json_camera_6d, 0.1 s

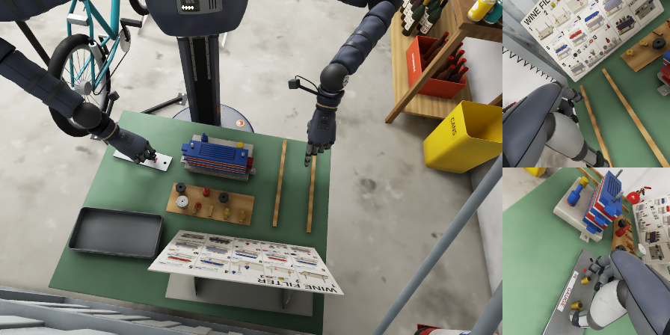R -365 -43 1022, -7 43 90, 96 28 -5, 39, tips 15 10 125, 15 84 126, 6 44 74, -10 40 66, -21 39 60. L 175 -62 934, -7 43 90, 14 -89 44, 71, tips 15 12 123, 16 -103 125, 6 -44 74, -10 -40 66, -21 -39 59. Camera 1751, 8 -43 -90
{"right": {"position": [-0.365, -0.043, 1.022], "rotation": [0.273, -0.857, 0.438, 0.959, 0.277, -0.054], "gripper": 0.039, "thumb": [0.015, 0.010, 0.125], "index": [0.015, 0.084, 0.126], "middle": [0.006, 0.044, 0.074], "ring": [-0.010, 0.040, 0.066], "little": [-0.021, 0.039, 0.060]}, "left": {"position": [0.175, -0.062, 0.934], "rotation": [-0.987, -0.160, -0.005, 0.141, -0.886, 0.441], "gripper": 0.071, "thumb": [0.015, 0.012, 0.123], "index": [0.016, -0.103, 0.125], "middle": [0.006, -0.044, 0.074], "ring": [-0.010, -0.040, 0.066], "little": [-0.021, -0.039, 0.059]}}

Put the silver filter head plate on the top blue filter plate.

{"right": {"position": [-0.365, -0.043, 1.022], "rotation": [0.273, -0.857, 0.438, 0.959, 0.277, -0.055], "gripper": 0.024, "thumb": [0.016, 0.017, 0.124], "index": [0.016, 0.076, 0.125], "middle": [0.006, 0.044, 0.073], "ring": [-0.010, 0.040, 0.065], "little": [-0.021, 0.039, 0.059]}, "left": {"position": [0.175, -0.062, 0.934], "rotation": [-0.987, -0.160, -0.005, 0.142, -0.886, 0.441], "gripper": 0.070, "thumb": [0.015, 0.012, 0.123], "index": [0.016, -0.106, 0.124], "middle": [0.006, -0.043, 0.074], "ring": [-0.010, -0.040, 0.065], "little": [-0.021, -0.040, 0.059]}}
